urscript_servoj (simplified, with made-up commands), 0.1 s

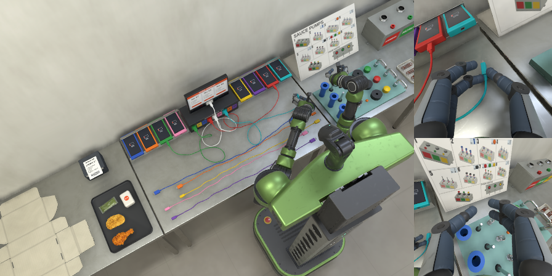R joints 37 20 138 41 -109 81, 525 -473 999, 68 -51 -52, -43 -86 27, 20, tips 0 -19 145, 12 17 146, -12 18 146. L joints -51 27 82 12 -56 82, 576 -309 793, 83 -22 -51, -42 -85 -31, 8, tips 0 14 146, 12 -18 146, -12 -4 140. Torso joints 434. Base. Camera -233 523 2608, 42 -13 -90, -47 -88 -10
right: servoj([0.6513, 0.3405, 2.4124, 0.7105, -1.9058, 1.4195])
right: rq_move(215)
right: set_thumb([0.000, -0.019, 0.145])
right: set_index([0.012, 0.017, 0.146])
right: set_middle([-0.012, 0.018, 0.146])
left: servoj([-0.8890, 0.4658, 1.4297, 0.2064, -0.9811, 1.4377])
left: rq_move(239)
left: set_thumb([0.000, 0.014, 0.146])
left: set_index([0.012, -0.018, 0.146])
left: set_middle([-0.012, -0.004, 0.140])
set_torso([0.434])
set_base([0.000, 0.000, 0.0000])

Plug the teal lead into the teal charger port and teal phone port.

right: rq_move(216)
right: set_thumb([0.000, -0.020, 0.146])
right: set_middle([-0.012, 0.017, 0.146])
left: servoj([-0.8887, 0.4656, 1.4336, 0.2054, -0.9845, 1.4391])
left: rq_move(255)
left: set_thumb([0.000, 0.001, 0.142])
left: set_middle([-0.012, 0.019, 0.124])
set_base([0.000, 0.000, -0.0002])
